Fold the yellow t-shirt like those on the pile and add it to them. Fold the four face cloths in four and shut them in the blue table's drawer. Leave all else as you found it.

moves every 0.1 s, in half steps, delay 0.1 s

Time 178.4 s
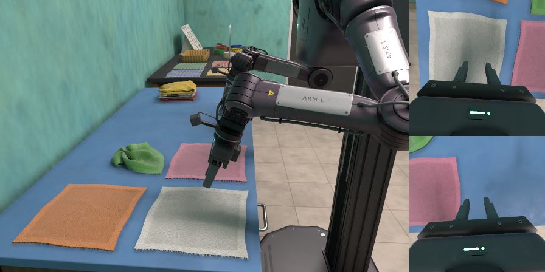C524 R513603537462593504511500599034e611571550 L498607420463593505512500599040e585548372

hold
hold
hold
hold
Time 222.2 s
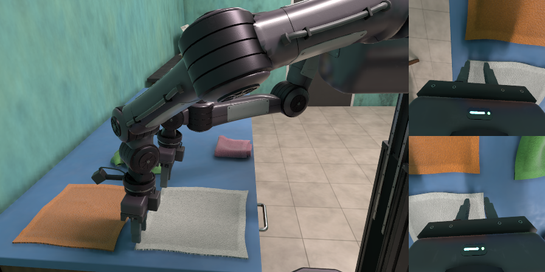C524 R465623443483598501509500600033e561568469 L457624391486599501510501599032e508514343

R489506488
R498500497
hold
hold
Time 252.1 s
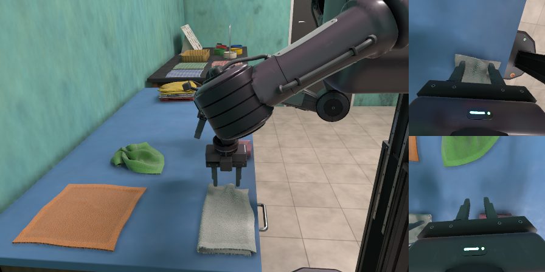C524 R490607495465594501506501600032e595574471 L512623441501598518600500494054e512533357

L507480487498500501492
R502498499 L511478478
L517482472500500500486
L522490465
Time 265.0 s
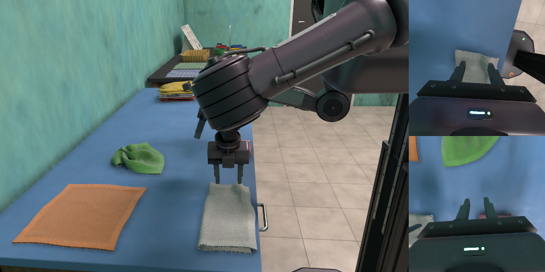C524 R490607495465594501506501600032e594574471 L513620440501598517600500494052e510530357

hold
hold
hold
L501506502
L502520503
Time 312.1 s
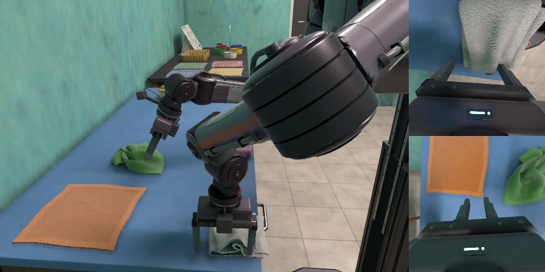C524 R453600441452587489496511599032e559567482 L506627380496600501600504494106e524519317

R481526444501502497500e425456521
R486532476504506495500e431454520
R489534501506508494500e439454518
R490532524508510493500e447454516
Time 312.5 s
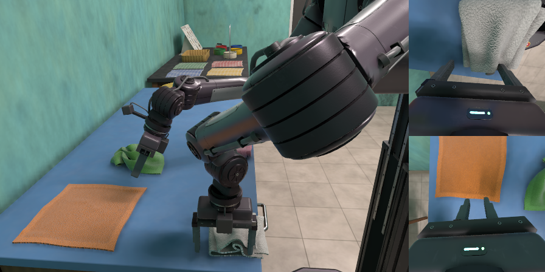C524 R448607431453588493499508600032e544557487 L506627380496600501600504494106e524519317

R492528534508512493500e455458514
R493522541506514494500e464464509
R494514538507512496500e473472506
R495506528505508497500e480480502
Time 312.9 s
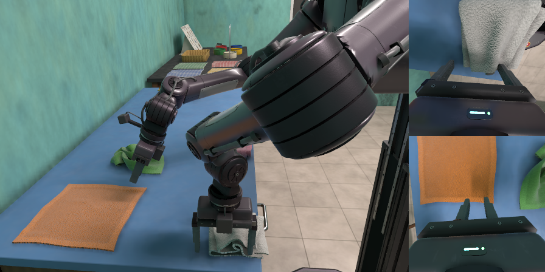C524 R446613438457590502509502600032e537550490 L506627380496600501600504494106e524519317

R500502516e488488500
hold
hold
hold
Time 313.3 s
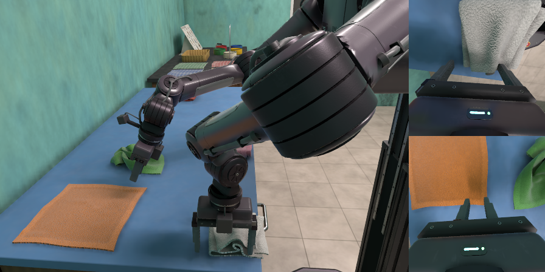C524 R445614441458591505511500599032e536549490 L506627380496600501600504494106e524519317

hold
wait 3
L502492499
L502480499
R504498503 L498470501
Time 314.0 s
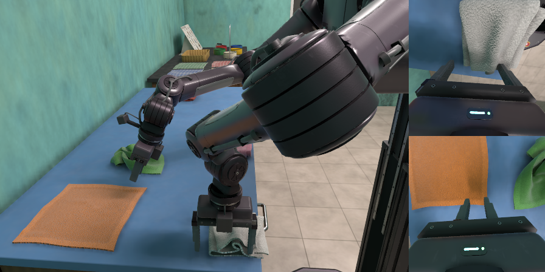C524 R445614441458591505511500599032e536549490 L506625379496600500600504494106e525518316

L493464504
L490462506501494502500
L485462506504486503494
L477460508505478504500
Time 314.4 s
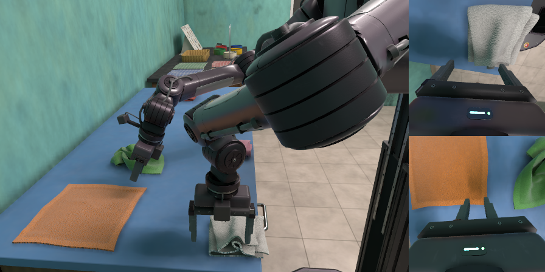C524 R445614441458591505511500599032e536549490 L504617380494600502600506499106e525515315

L473462508507474505486
L465466510507472505500
L460470511507472505480
L455472514507470505500
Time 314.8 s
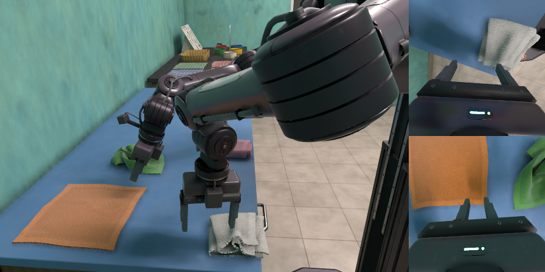C524 R445614441458591505511500599032e536549490 L496610382490599506598509520083e526513314

L450476514508468507492
L448482513508468507500e488494511
L445488512508468507491
L443492513508468507500
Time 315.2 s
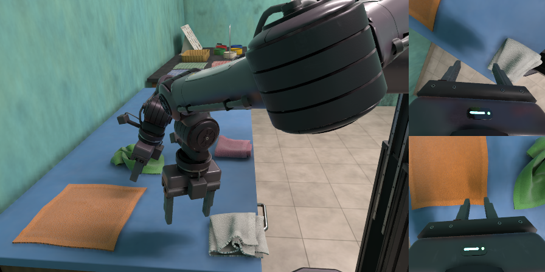C524 R445614441458591505511500599032e536549490 L484606385483598509589511544066e524512315

L444494515508468507491
L442498514508468507500
L443502513508468507491
L445506512508468507500
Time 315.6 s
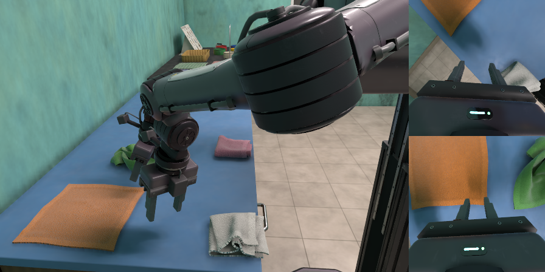C524 R445614441458591505511500599032e536549490 L471606387477597510575511565048e521514319

L445508512508468507492
L446510509508468507500e483512528
L447512511508468507492e482514530
R501504502 L450516509508470507500e484516529
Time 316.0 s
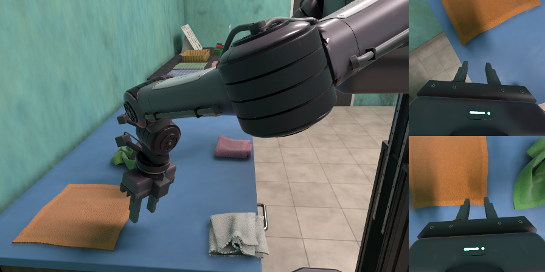C524 R445614441458591505511500599032e536549490 L458608390470595510556509582032e518517324

R501508502 L455520509508472507500
R503510501 L458520507507472505500
R504512503 L461520508507474505500
R504514503 L464524506506476506500
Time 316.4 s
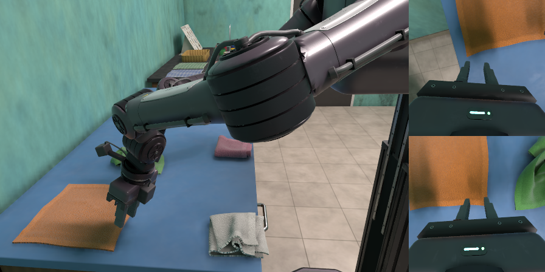C524 R445616441458591505511500599032e536549490 L448614391465593508537506593032e516521330

R504514503 L468524504506476506500
R503514501 L472522504506478506500
R503514501 L475522505505480504500
R504512503 L480522502505482504500
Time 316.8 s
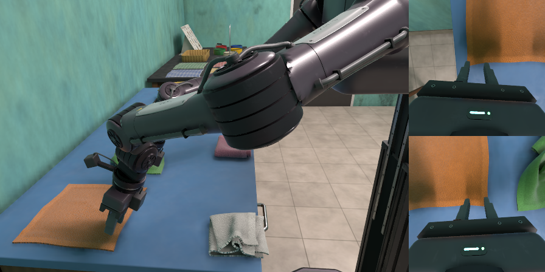C524 R445620441458591505511500599032e536550490 L441619392460592506520503598032e515526335

R502508503 L485518502505484504500
L494510501
hold
R504498500
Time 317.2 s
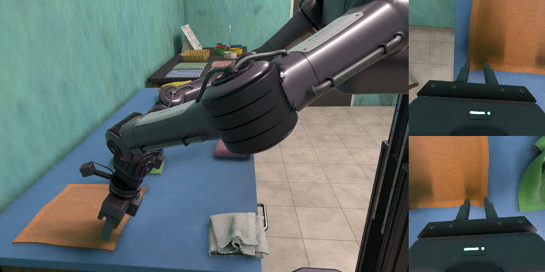C524 R445621441458591505511500599032e536550490 L439622392458591505513501599032e515528337

hold
hold
R501498502
R498506501 L498504501
R497518499 L495516503
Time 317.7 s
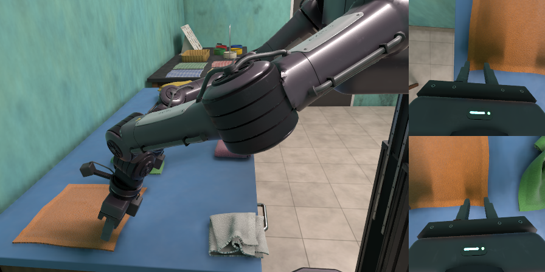C524 R445622441458591505511500599032e536550489 L438622392458591505513501599032e515528337

R495526498 L495526503
R493528499 L493524504
R496518500 L495514503
R500502500
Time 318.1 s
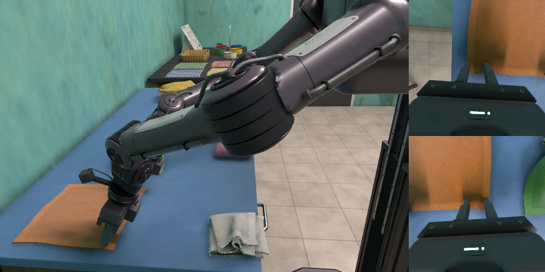C524 R443628441458591505511500599032e535549486 L436627392458591505513501599032e514530341

hold
R504500503 L503500501
L503502501
R503504501 L503502501
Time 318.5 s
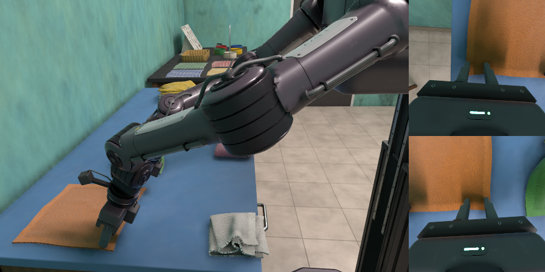C524 R443628441458591505511500599032e535549486 L436628392458591505513501599032e514531341

L503502501
hold
hold
R501502502500500500490 L503502501500500500490
R502502499500500500490 L504502503500500500490
